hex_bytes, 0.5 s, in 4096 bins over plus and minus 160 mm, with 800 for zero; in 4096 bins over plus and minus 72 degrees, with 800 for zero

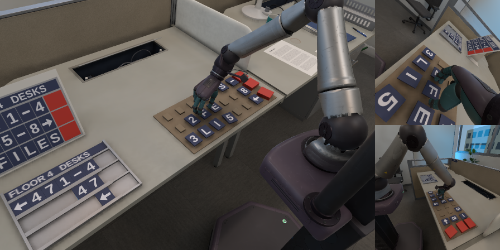R 146 753 817, 0 100 0, -73 0 -69, 48, tips 14 15 125, 24 78 125, 6 78 125, -10 41 66, -22 39 59. Base. Camera 794, 7 72 69, 99 -10 0

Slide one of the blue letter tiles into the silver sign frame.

7FE7FF8858008008007EB800800800800800800800800800800800800800800800800800800
